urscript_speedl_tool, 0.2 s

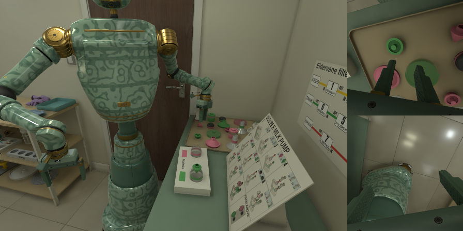R -412 503 522, 0 100 0, -96 0 -27, 110. L 178 453 971, -7 99 -15, 63 16 76, 32. Base. Camera 1366, 0 40 91, 100 0 0

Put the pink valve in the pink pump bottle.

speedl(in_tool([-0.002, -0.001, -0.001, 0.00, 0.00, 0.00]), a=5) # right
rq_move(0) # right
speedl(in_tool([0.188, 0.191, 0.040, -1.02, 0.03, 0.00]), a=5) # left
rq_move(180) # left
set_base([0.000, 0.000, 0.00])
